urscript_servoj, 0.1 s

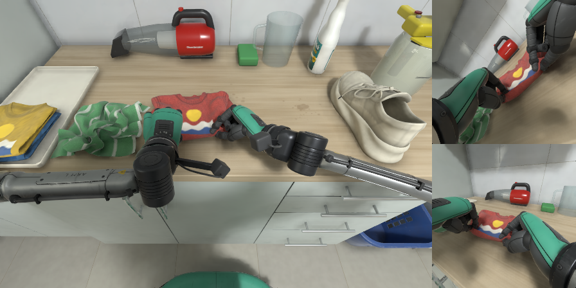R joints 47 55 -69 124 6 -27 96, 461 2 905, 17 70 -70, 92 14 36, 0, tips 5 45 121, 18 51 125, 7 45 63, -10 43 56, -22 42 51. L joints 62 47 -88 134 -11 -94 81, 459 105 907, 49 18 -85, -87 3 -49, 0, tips 5 -45 121, 17 -51 124, 7 -45 63, -10 -43 56, -22 -41 51. Torso joints 248. Base. Head 0 46. Camera 131 0 1293, 60 0 -80, 0 -100 0
servoj([0.8224, 0.9574, -1.2117, 2.1621, 0.0974, -0.4726, 1.6685]) # right
rq_move(255) # right
set_thumb([0.005, 0.045, 0.121]) # right
set_index([0.018, 0.051, 0.125]) # right
set_middle([0.007, 0.045, 0.063]) # right
set_ring([-0.010, 0.043, 0.056]) # right
set_little([-0.022, 0.042, 0.051]) # right
servoj([1.0851, 0.8184, -1.5310, 2.3370, -0.1835, -1.6400, 1.4185]) # left
rq_move(255) # left
set_thumb([0.005, -0.045, 0.121]) # left
set_index([0.017, -0.051, 0.124]) # left
set_middle([0.007, -0.045, 0.063]) # left
set_ring([-0.010, -0.043, 0.056]) # left
set_little([-0.022, -0.041, 0.051]) # left
set_torso([0.248])
set_base([0.000, 0.000, 0.0000])
set_head([0.0011, 0.8013])

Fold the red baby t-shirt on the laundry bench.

servoj([0.8382, 0.9605, -1.2172, 2.1613, 0.1192, -0.4733, 1.6624]) # right
set_thumb([0.017, 0.054, 0.119]) # right
set_index([0.019, 0.038, 0.119]) # right
set_middle([0.007, 0.044, 0.063]) # right
set_little([-0.021, 0.041, 0.051]) # right
servoj([1.0897, 0.8190, -1.5244, 2.3366, -0.1736, -1.6377, 1.4128]) # left
set_thumb([0.016, -0.055, 0.119]) # left
set_index([0.019, -0.039, 0.119]) # left
set_middle([0.007, -0.044, 0.063]) # left
set_little([-0.021, -0.041, 0.051]) # left
set_base([0.000, 0.000, 0.0003])
